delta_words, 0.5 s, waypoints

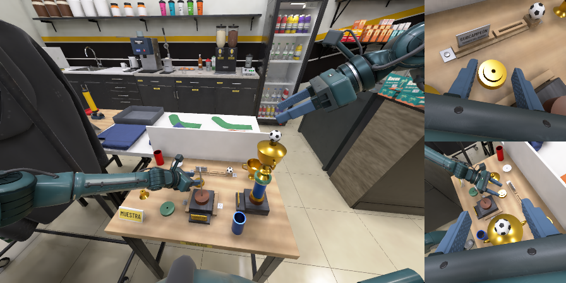R 177 141 335, -70 64 30, 39 0 92, 74. L -75 512 436, 57 61 55, 69 0 -72, 50. Base. Camera 559, 0 57 82, 100 0 0

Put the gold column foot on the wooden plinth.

R right 0 tipaway 0 L right 9 down 18 away 8 B500500500
